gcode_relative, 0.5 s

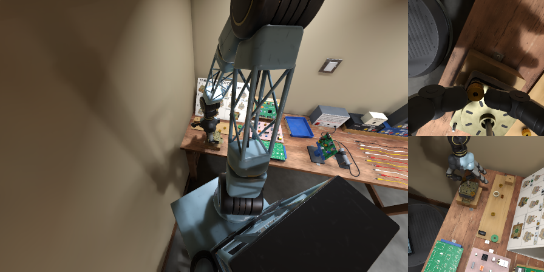R 462 -119 119, 0 0 -100, 95 -30 0, 17, tips 0 -21 158, 30 106 171, 0 19 161, -30 107 171. Base. Camera 5 167 835, 53 -29 -80, -49 -87 0

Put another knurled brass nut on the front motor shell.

G91 G1 X0.3 Y-0.7 Z30.2 A0.0 B0.0 C0.0 S19.0
M100 (index) 0.0 8.2 -7.3
M100 (ring) 0.0 5.8 -4.9
